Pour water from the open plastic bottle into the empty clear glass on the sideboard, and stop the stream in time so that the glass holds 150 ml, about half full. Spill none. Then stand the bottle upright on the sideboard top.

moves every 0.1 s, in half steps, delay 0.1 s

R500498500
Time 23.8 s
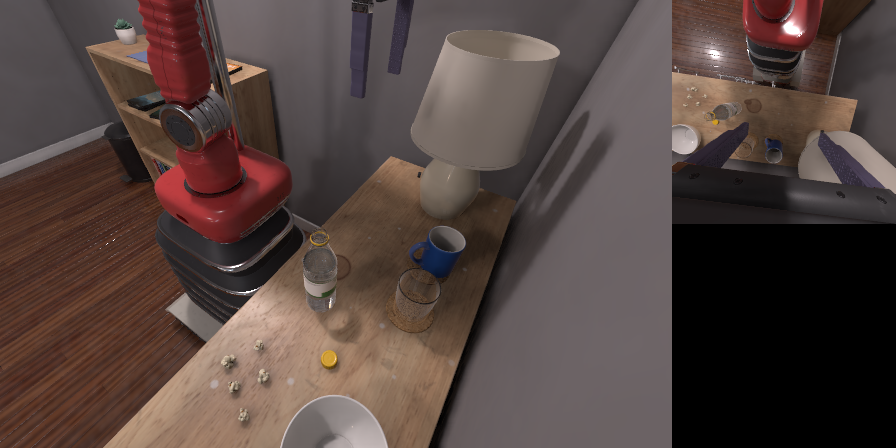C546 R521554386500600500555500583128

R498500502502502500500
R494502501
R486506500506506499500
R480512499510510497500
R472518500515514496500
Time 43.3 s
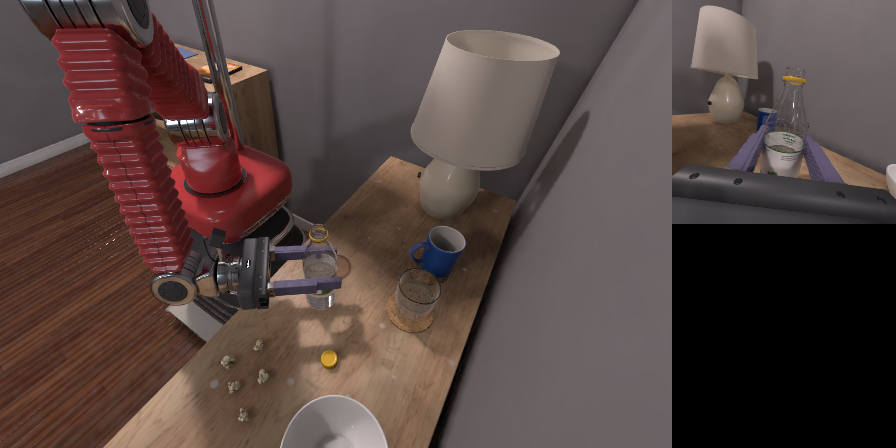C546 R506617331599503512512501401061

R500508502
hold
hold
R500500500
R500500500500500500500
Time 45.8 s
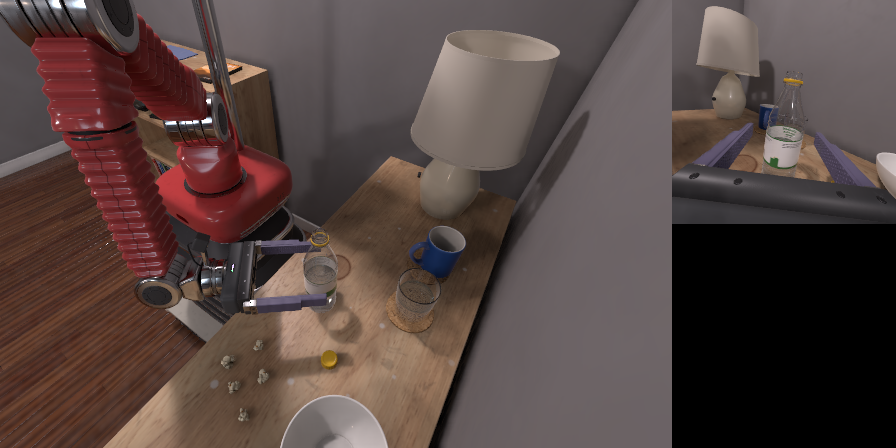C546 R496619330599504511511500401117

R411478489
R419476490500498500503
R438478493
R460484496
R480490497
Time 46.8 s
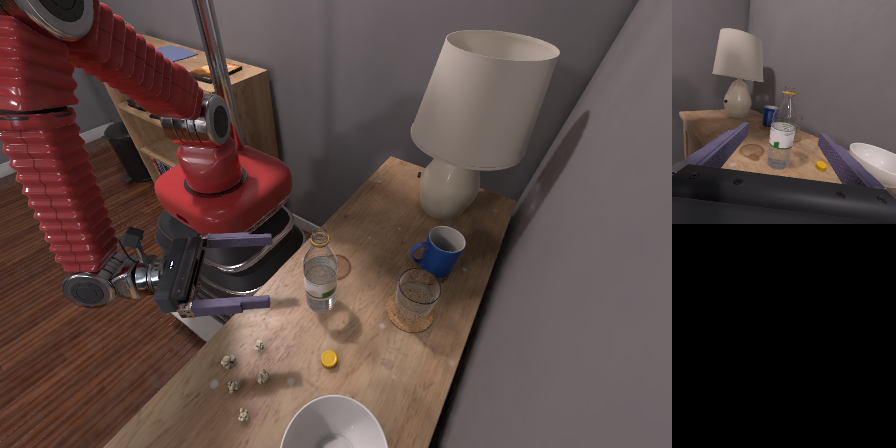C546 R475614327599504512512500401128

hold
hold
hold
hold
hold
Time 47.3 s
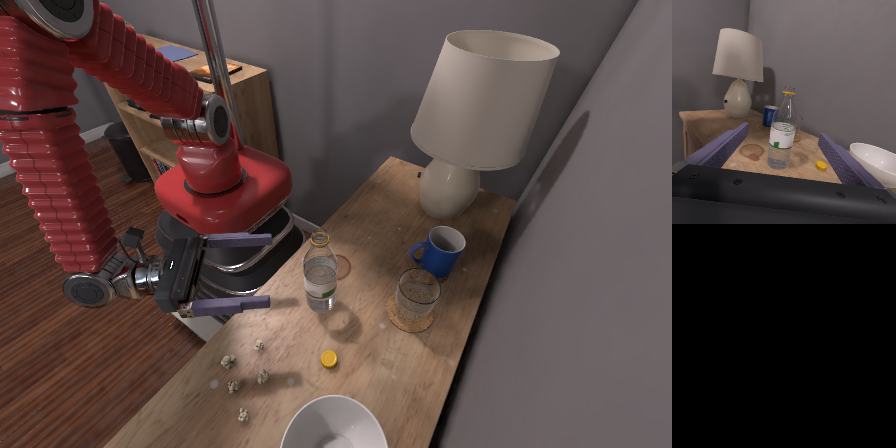C546 R475614327599504512512500401128

hold
hold
hold
hold
hold
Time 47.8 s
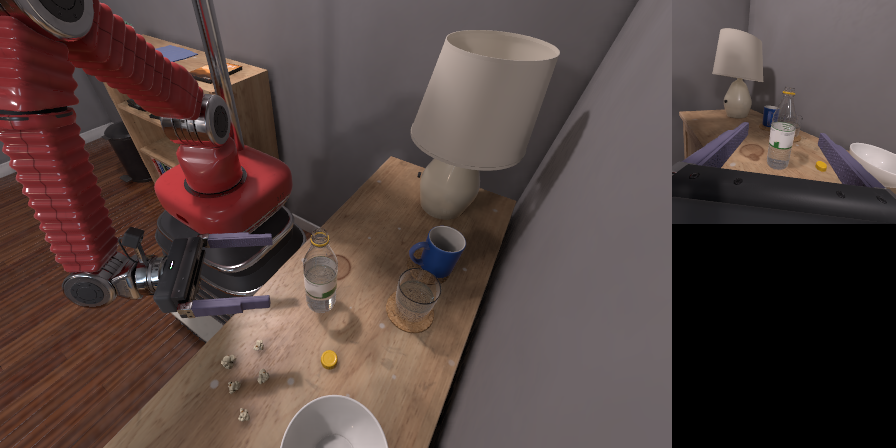C546 R475614327599504512512500401128

done
